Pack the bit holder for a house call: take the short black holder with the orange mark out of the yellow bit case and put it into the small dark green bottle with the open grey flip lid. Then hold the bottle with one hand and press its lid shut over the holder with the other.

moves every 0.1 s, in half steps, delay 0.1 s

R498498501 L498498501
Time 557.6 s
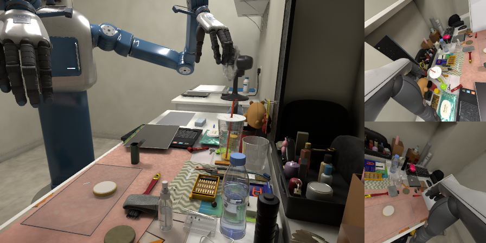C516 R413523389500600500547500412136t521485675i530648677m506649678r482650673l460647646e285465410 L527506496500600500453500588136t521515675i530352677m506351678r482350673l460353646e507512611

Li499500500m500502500
R496498501 Li497500500m500527498r500515502l500503502
L496496501i494500500m501563479r501559491l502531509
Li493500499m502578446r502584458l509576494
Lm503557439r503573424l511587455
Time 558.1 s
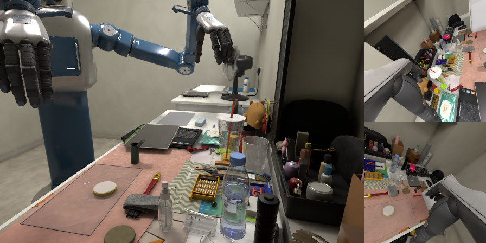C516 R413523389499600500547500412136t521485675i530648677m506649678r482650673l460647646e285465410 L527506496499600500452500588119t521516675i525352677m506398667r483390671l461372653e507512611

Lm502524455r501534433l506556432
Lm501505482r501508469l502517451
Lm500502491r501500496l501500480
Lm500500494r501500497l501498495
Lm500500495r501500497l500498495
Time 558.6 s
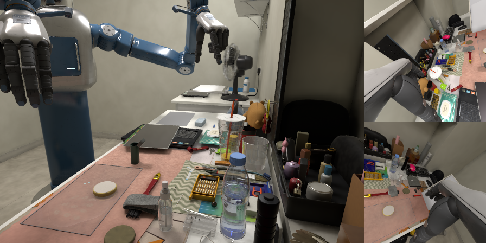C516 R413523390499600500547500412136t521485675i530648677m506649678r482650673l460647646e285465410 L527506496499600500452500588097t521516675i522357678m508438609r486444600l470446590e507512611

Ri501500500m501500500r500485502l500497502 Lr500500497l500499496
Ri503500500m502500500r501441491l502469509 Lr500500498
Rm503500500r502416458l509424494
Ri503501500r503428424l511413455 Lr500499498
Rr501466433l506444432
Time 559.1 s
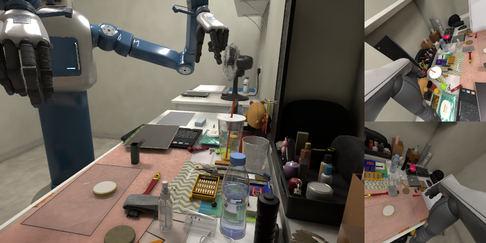C516 R413523390499600500547500412136t521485675i533648677m508649678r484575648l466590651e285465410 L527506496499600500452500588097t521516675i522357678m509438606r486444595l470445585e507512611

Rr501493463l502483451
Rr501500491l501500480
Ri500499500r501500497l501501493 Li499499500
R498502508501502496500t500504501i500496501m500496500 L494500492500498500500t500497501i499502500
R500506518502504492500t500507502i500493501m500493500 L487506476500494498500t500493501i500506500
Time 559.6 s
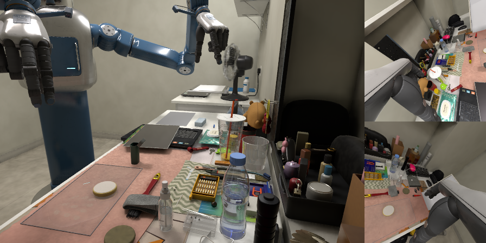C516 R413523390500600500547500412136t521484675i534645678m509649678r486557594l470554587e285465410 L527506496499600500452500588097t521516675i521356678m509438606r486443594l470445585e507512611

R501514531501508488500t500510501i500494499m500490500 L482514457499490498500t500490501i500509500
R502520542502512484500t500510500i500496498m500489500 L475522439499488498500t500489501i500510500
R502526552503514480500t500511500m500489500 L472526426499486498500t500490500i500510500
R504528554503514478500t500510500i500496499m500489500 L470528419499484498500t500489500i500510500
R505530557503516478500t500510500i500493500m500489500 L468528418497482497500t500489500i500510500
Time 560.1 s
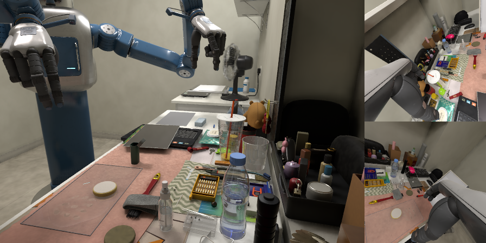C516 R415527398512599501539496408116t522498677i533635678m509635678r486557594l470555585e282470410 L523511483500600500444500583077t522502677i521370678m509438606r486443594l470445585e508516598

R505530557503516478500t500511500i500490500m500489500 L468528418497482495500t500489500i500510500
R505528559503514478500t500511500i500490500m500489500 L468528418497482495500t500489500i500511500
R505528557503514478500t500511500i500490500m500489500 L468528418497484495500t500490500i500511500
R505530557503514478500t500510500i500489500m500489500 L468530418497484497500t500490500i500511500
R505532559505514479500t500508500i500489500m500495500 L468530418497484497500t500490500i500511500
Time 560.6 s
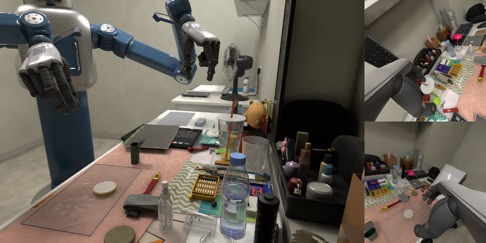C516 R418535413533594499523491403084t522514677i533622678m509618678r486557594l470555585e282480410 L515519461502600499431503573052t522485677i521386678m509438606r486443594l470445585e505523575

R505532559503516478500t500502500i500495500m500496500 L470532419497482495500t500490500i500511500
R507532557503516478500t500502500i500496500 L472534419499482496500t500490500i500511500
R509534558503514478500t500502500m500497500l500500499 L472538419499484496500t500490500i500505500
R509536556503514478500t500512499i500494500m500494499r500501497l501501497 L473540422497484495500t500495500i500501500
R509538556503514478500t500501500i500499500m501500500r500501500l501500500 L477546425497482495500t500491498i501512497m500500498r500500498l500500498
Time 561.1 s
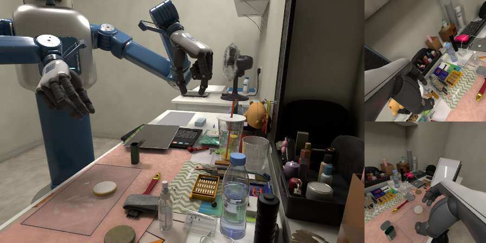C516 R422544430553584495506490401067t522522677i533611678m508610678r486557594l469555585e287495411 L507529437505600499420505560028t522469677i522401678m509438605r486443594l470445585e498528553

R512538554503516478500r500500501 L482550428497482495500t499500500i500502500m501500500r500500499l501500500
R515538551503514480500e552510506 L485552435497484497500t500497500i499501500m500500501
R515536543502512482500e567436493 L490552446497486497500t500493499i500504499m499500500l501500500
R516530537502512484500e584400493 L496552456497486495500t500500501i499499500m499500501r500500501l500500501
R518538535504512484500e603398506 L501562459497486495500t500499500i500501500
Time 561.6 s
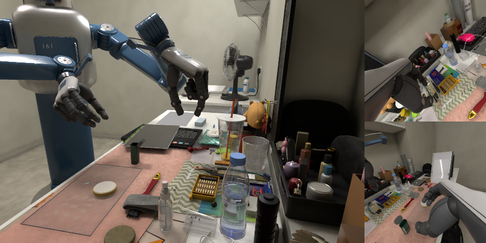C516 R427554442568572488491492401066t522523677i533610678m509610678r486557594l470555585e300500412 L503543419507600498412507547018t522462676i522407677m509438605r486443593l470445584e489532537

R521546534504514482500e619410520 L507574463497484497500t500503501i499495501
R525550524504516482500e624432533 L515584471497482497500
R530552513502516482500e613454537 L523586483497482495500
R532552503504514484500e596478539 L527590492497486495500e486518497
R531548497503512488500e576494534 L528588496497488497500e481526502
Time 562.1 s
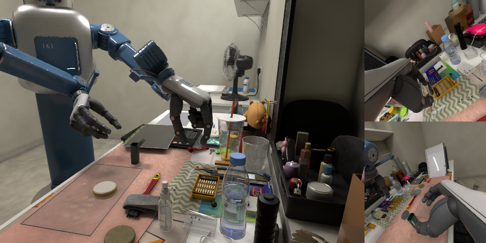C516 R435567448579558480477498403066t522523677i533610678m509610678r486557594l470555585e330480418 L507564410509600498406509533022t521464677i522404678m508438606r486443594l470445585e481538531

R529542492501508494500e551504527 L525576498497492497500e479528501
R524534493e533512518 L519564498
R517524496e520506511 L515548499l500500499
R511516498 L510534500i501500500
R504506499 L506516501
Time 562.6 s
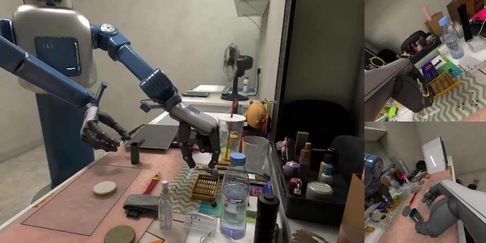C516 R442576445581554477472500404066t522523677i533610678m509610678r486557594l470555585e344481425 L513581408510599498405510528022t521464677i522404678m508438606r486443594l470445585e478543532

hold
Li499500500
hold
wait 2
R496498501 L496496501
L495494503
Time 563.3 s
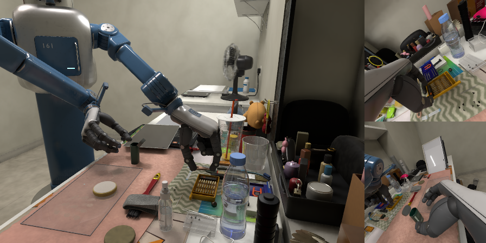C516 R443577445581554477472500404066t522523677i533610678m509610678r486557594l470555585e345482425 L514583409510599497405511528022t521464677i522404678m508438606r486443594l469445584e478543532

R496496501
L498496501
hold
hold
R504506499t500504500i500497500m500497500
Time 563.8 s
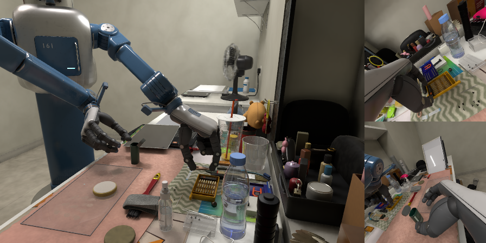C516 R442577445581554477472500404066t522523677i533610678m509610678r486557594l470555585e344482425 L514583409510599497405511528022t521464677i522404678m508438606r486443594l469445584e478543532

R513514497t500505500i500495500m500495500
R524524493t500505500e516514510
R530528493i500499500m499499500l500500499e522514513
R531526491t500507499i500497499m499497499r500501497l500501498
R529520492t499500500i500499500m500499500r500501500l500501500
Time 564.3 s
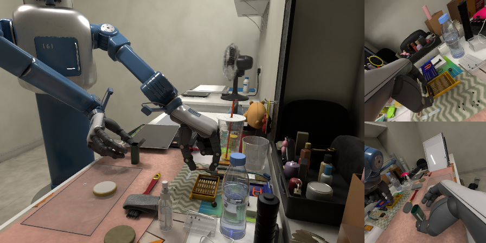C516 R448582444581554477472500404057t522528677i533606678m509606678r486557594l470555585e348485427 L514583409510599497405511528022t521464677i522404678m508438606r486443594l469445584e478544532

R522510495t500504500i500497500m500497500r500500499l500500499
R513504497502500500500t500497500i500500501m500500501r500500502l500500501
R507500497
Rm500501500r500500501
hold
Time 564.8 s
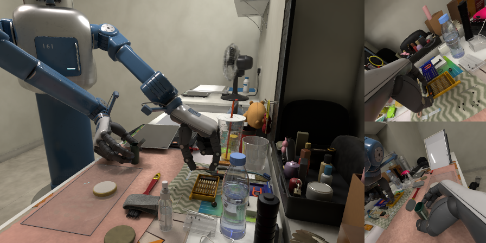C516 R453586442581555477472500404054t521529676i533604679m509604678r486557594l469556584e350487429 L514583409510599497405511528022t521464677i522404678m508438606r486443594l469445584e478544532

Rt500502500i500497499m500498499
Rt500505500i500493499m500494500
R498498501t500509500i500490500m500491500
Rt500510500i500489500m500489500
Rt500510500i500496500m500495500
Rt500503500i500496500m500495500
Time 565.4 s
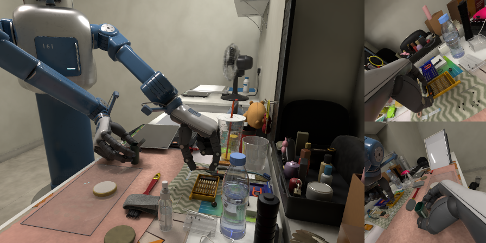C516 R453586442580555477472500404035t522537676i533593678m509594678r486557594l469556585e351487429 L514583409510599497405511528022t521464677i522404678m508438606r486443594l469445584e478544532

Rt500500499i500499500m500499500
Rt500504499i500495499m500497499r500500497l501500498
Rt501510497i499494498m500496498r500500496l501501496
Rt501511498m500495498r500500496
Rt501512497i499494498m500494498r500500496l501501496
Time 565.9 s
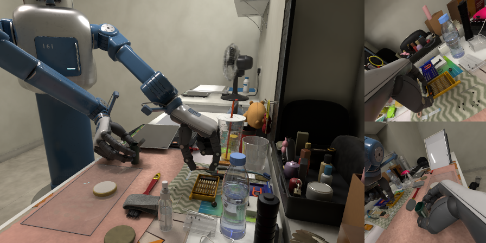C516 R453586442580555477472500404032t522538676i533592678m509592678r486557591l470556582e351487429 L514583409510599497405511528022t521464677i522404678m508438606r486443594l469445584e478544532

Rt501511498i500494499r500500496l501501497
Rr500500496l501501497
R498498501r500501496l500501497
hold
Rr500501496l500501497
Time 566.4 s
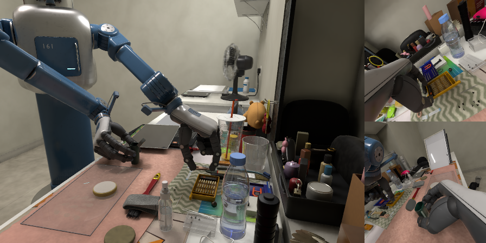C516 R453586442580555477472500404032t522539676i534591678m509592677r486558585l470558577e351487429 L514583409510599497405511528022t521464677i522404678m508438606r486443594l469445584e478544532

R498500500
Rr499501496l500501497
Lm499500500
R496498501
Rr500502499l500500499 Li501500500
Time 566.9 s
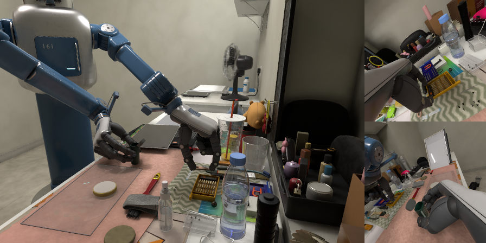C516 R453586442580555477472500404032t522539676i534591678m509592677r486559580l469559573e351488429 L514583409510599497405511528022t521464677i522404678m508438606r486443594l469445584e478544532

R498498501
R498488501
R498472501500502500500
R484464488500508500500
R462468470500514502500
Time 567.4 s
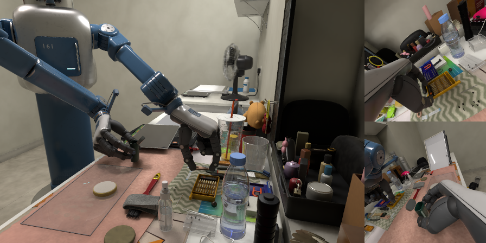C516 R453584442580555477472500404032t522539676i534591678m509592677r486560580l469559572e350486429 L514583409510599497405511528022t521464677i523404678m508438606r486443594l469445584e478544532

R443478454501518502500
R437488446501520502500
R433496443501522504500
R433498445501524504500e465500482
R433500445501524502500e463498481
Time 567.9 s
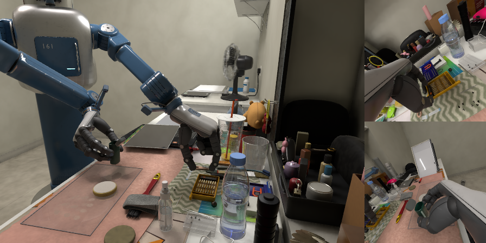C516 R437579428573558463454500411032t522539676i534591678m509592677r486560580l469559572e341483423 L514583409510599497405511528022t521464677i523404678m508438606r486443594l469445584e478544532

R431502445501522502500
R436502448501520504500
R447502455501516504500
R459502466500510502500
R469506476
